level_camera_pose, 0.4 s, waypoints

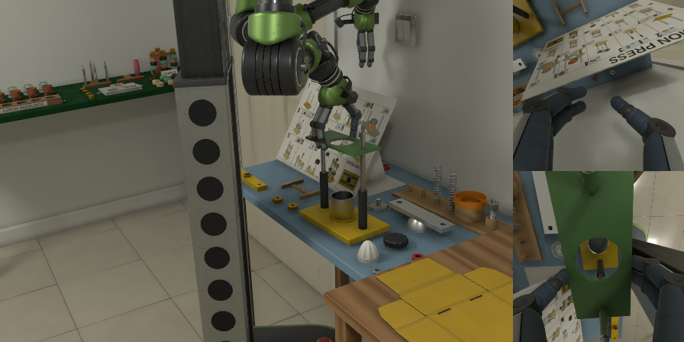R 168 505 1457, 3 100 -6, -85 -1 -52, 78, tips 0 -47 145, 12 48 147, -12 48 147. L 288 390 1810, 0 100 0, -4 0 100, 32, tips 0 25 146, 12 -24 146, -12 -24 146. Base. Camera 732, -2 37 93, 100 7 0
R542626614503600494415499448078t500500500i500500500m500500500 L572597702500600500496500600032t500500500i500500500m500500500 B500500500

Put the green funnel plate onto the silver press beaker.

R542647614503600494415499448063t500529495i500474497m500476497 L572598702500600500496500600032t500501499
